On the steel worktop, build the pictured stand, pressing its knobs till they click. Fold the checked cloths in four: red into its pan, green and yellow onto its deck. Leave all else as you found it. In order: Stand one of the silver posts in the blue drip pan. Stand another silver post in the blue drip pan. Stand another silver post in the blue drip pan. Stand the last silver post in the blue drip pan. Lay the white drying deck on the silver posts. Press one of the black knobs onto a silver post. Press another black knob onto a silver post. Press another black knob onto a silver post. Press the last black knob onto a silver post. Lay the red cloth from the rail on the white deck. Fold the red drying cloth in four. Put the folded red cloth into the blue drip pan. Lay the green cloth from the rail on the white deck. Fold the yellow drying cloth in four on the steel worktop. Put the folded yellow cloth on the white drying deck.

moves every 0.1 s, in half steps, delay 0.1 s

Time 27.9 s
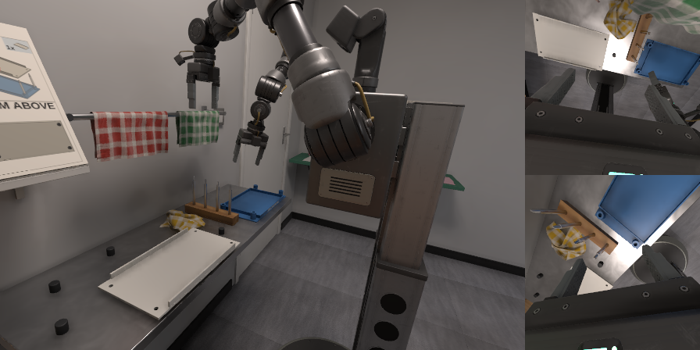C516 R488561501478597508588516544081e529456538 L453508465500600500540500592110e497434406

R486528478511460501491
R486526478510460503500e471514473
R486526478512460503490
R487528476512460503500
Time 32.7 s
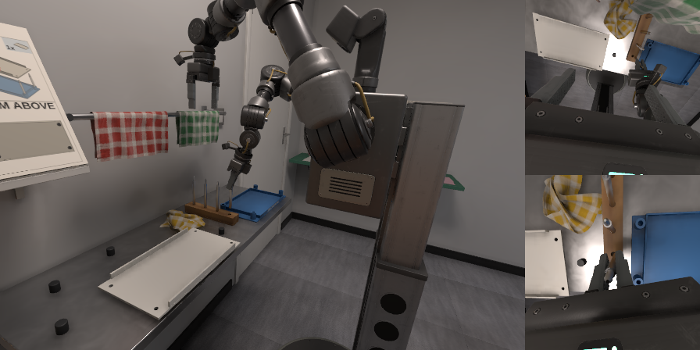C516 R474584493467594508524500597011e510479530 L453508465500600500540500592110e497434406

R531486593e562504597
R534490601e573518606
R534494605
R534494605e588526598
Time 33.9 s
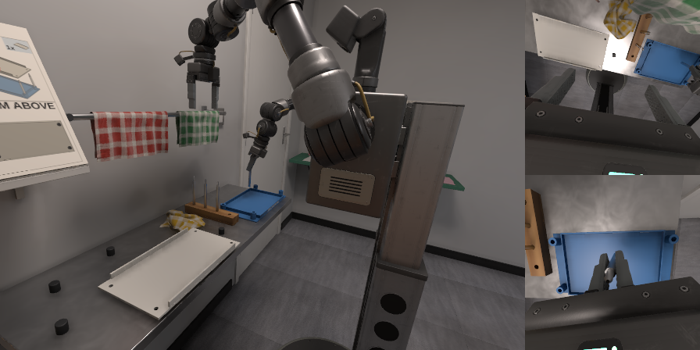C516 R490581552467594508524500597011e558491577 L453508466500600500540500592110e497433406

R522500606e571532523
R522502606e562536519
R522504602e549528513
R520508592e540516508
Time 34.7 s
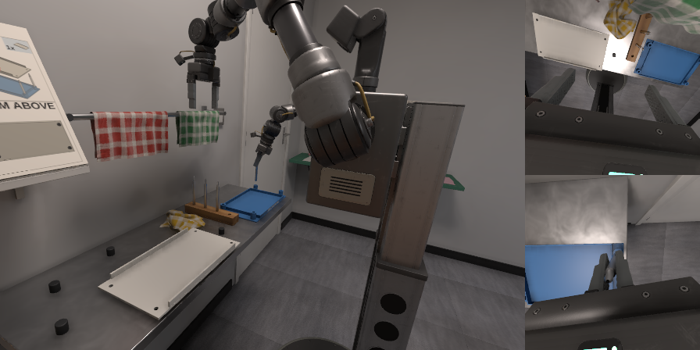C516 R498584586467594508524500597011e579499583 L453508466500600500540500592110e497433406

R500510500
hold
hold
hold
hold
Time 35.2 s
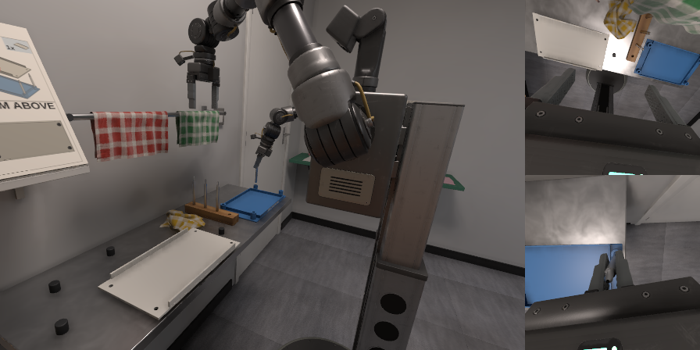C516 R498586586467594508524500597011e579500583 L453508466500600500540500592110e497433406

hold
R498502499
R498504499
R500508500
R501510498
R501512498
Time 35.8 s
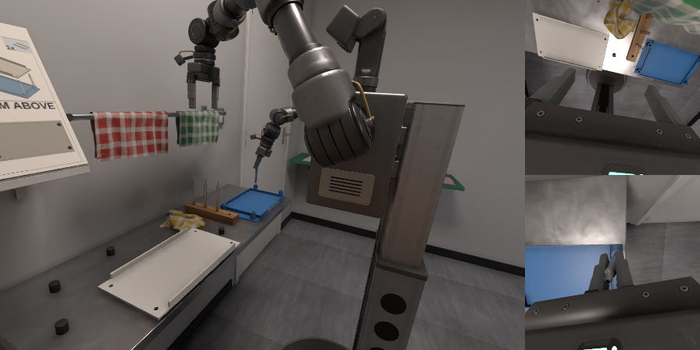C516 R498587586467594508524500597011e578501583 L453508466500600500540500592110e497433406

R501512498
R500512500
R500512500
R501512498
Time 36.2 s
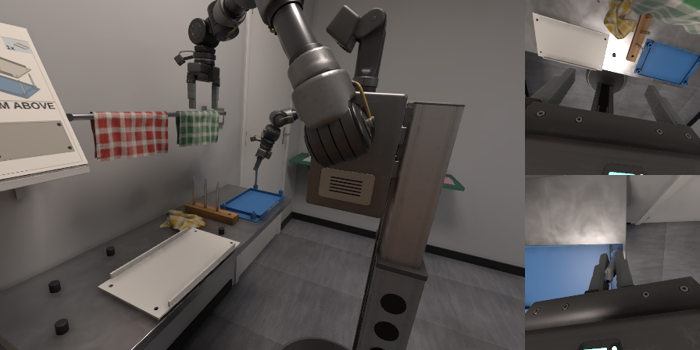C516 R498590586467594508524500597011e578502583 L453508466500600500540500592110e497433406

R501512498
R501514498
R500512500
R500512500
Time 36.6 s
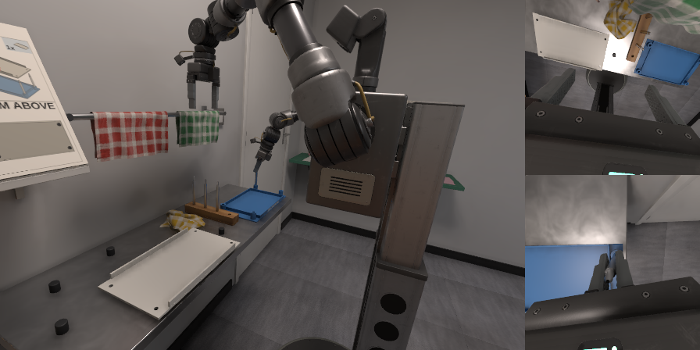C516 R498592586467594508524500597011e578503583 L453508466500600500540500592110e497433406

R500510500
R500512500
R500512500
R500512500
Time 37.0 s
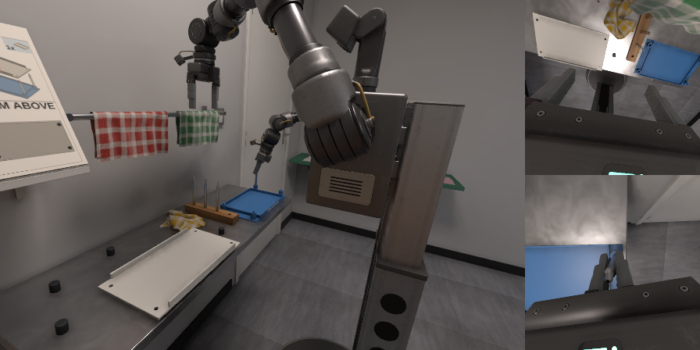C516 R498595586467594508524500597011e577504583 L453508466500600500540500592110e497433406

R500510500
R501512498
R501512498
R500512500
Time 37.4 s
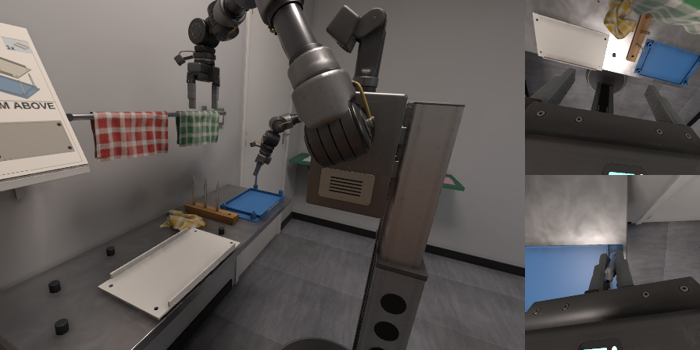C516 R498597586467594508524500597011e577506583 L453508466500600500540500592110e497433406

R500500500
hold
hold
hold
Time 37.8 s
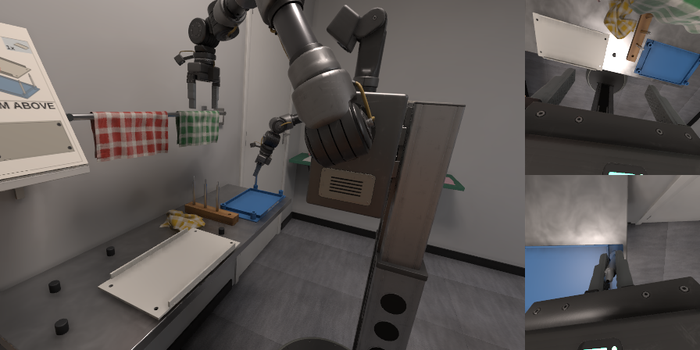C516 R498597586467594508524500597011e577506583 L453508465500600500540500592110e497433406

hold
hold
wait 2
R500502500
R500504500
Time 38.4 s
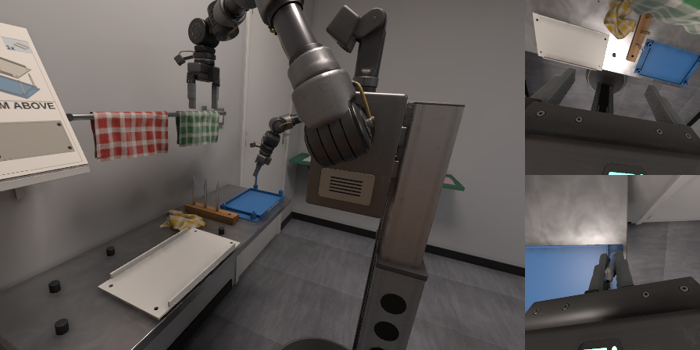C516 R498597586467594508524500597011e577506583 L453508466500600500540500592110e497433406

R500506500
R500508500
R500510500
R500512500
R500514500
R500516500
R500518500
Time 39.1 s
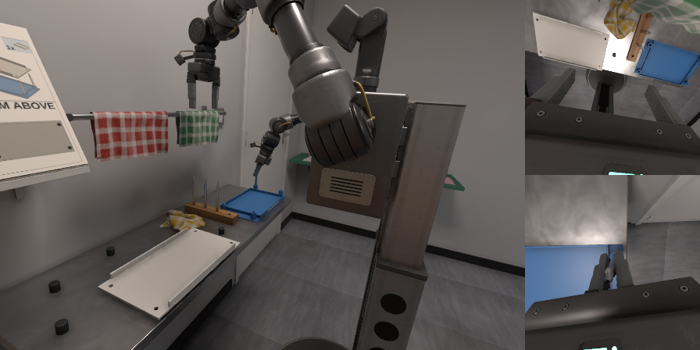C516 R498597586467594509524500597011e576506583 L454508465500600500540500592110e497433406

hold
R498502504500500500500
R499502502
hold
R500502500500500500500
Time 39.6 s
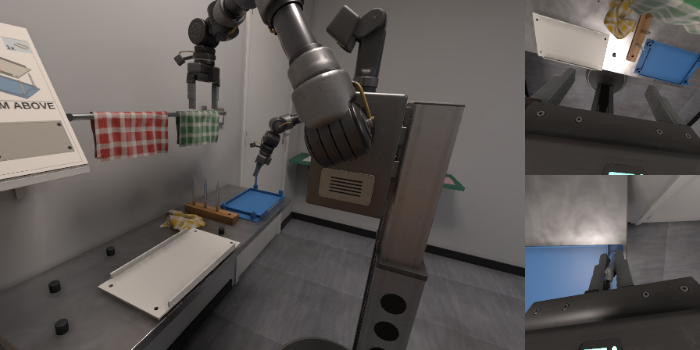C516 R498597586467594508524500597011e577506583 L453508466500600500540500592110e497434406

hold
hold
R500504500500500500524
hold
hold
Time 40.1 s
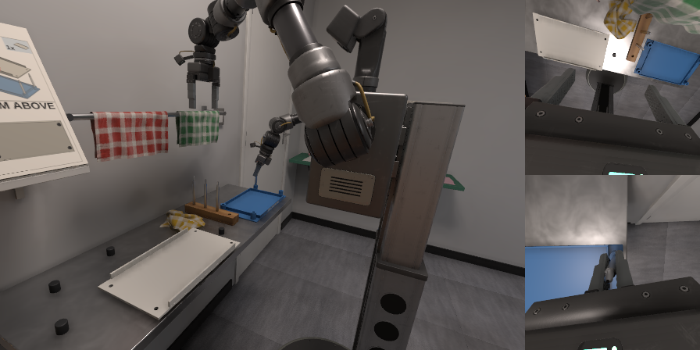C516 R498597586467594509524500597011e577506583 L453508465500600500540500592110e497433406

hold
hold
hold
R501498498
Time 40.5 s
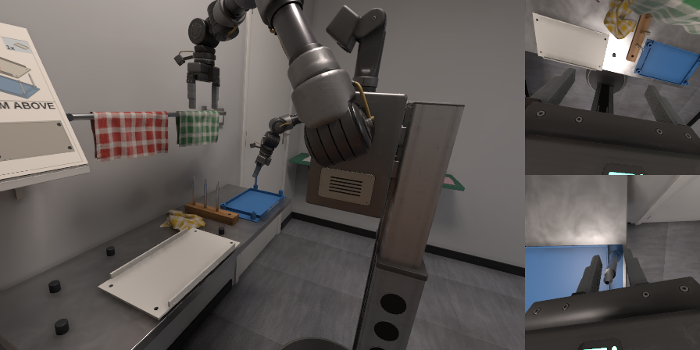C516 R498598586467594509524500597035e577506583 L453508466500600500540500592110e497433406

hold
R503492499
R507478499
R513456495
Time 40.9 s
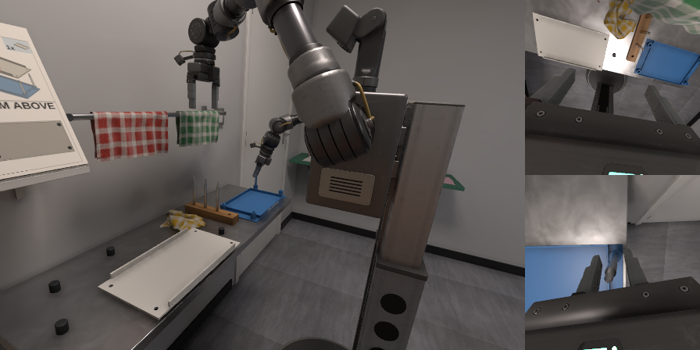C516 R498598586467594509524500597035e577506583 L453508466500600500540500592110e497433406

R521434493
R526420488
R526416483
R515430465
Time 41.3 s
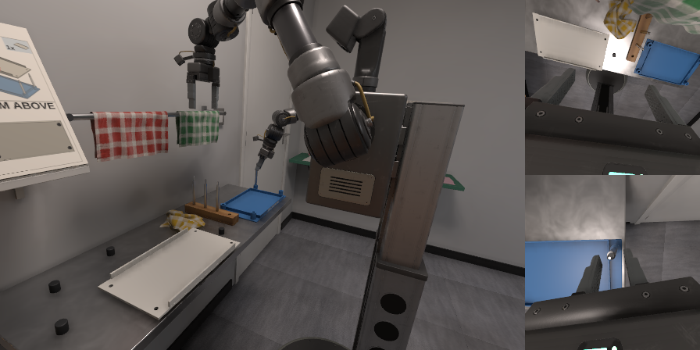C516 R502586585466594509524500597035e583502584 L453508466500600500540500592110e497433406

R498448444500500500500
R482470418499500502500e468472493
R468488400
R460498390501500503500
